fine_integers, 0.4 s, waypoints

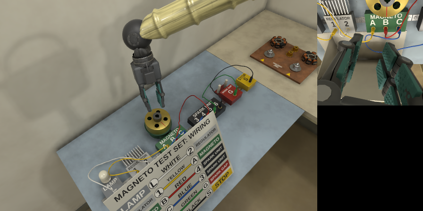R 723 -180 1037, -34 16 -93, -44 -90 1, 34. Camera 371 102 1626, 45 -38 -81, -71 -70 -7
72316,-17955,103713,-29312,6821,5743,3422

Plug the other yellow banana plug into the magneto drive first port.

73046,-18015,105612,-29331,6816,5798,3422
